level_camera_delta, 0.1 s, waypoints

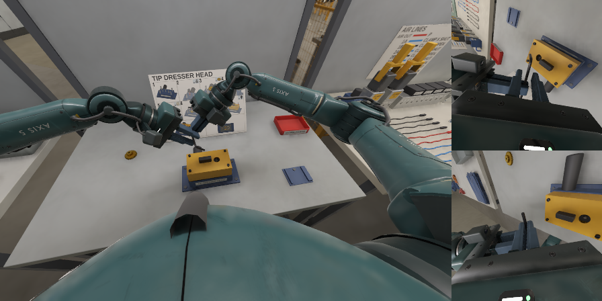R -104 321 343, -67 71 -24, 66 71 24, 4. L -100 323 317, 66 71 24, -67 70 -24, 20. Base. Head -10 50. Camera 1399, 0 77 64, 100 0 0

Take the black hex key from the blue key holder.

R500500501500500500496 L500500500499499499480 B500500500 E500500
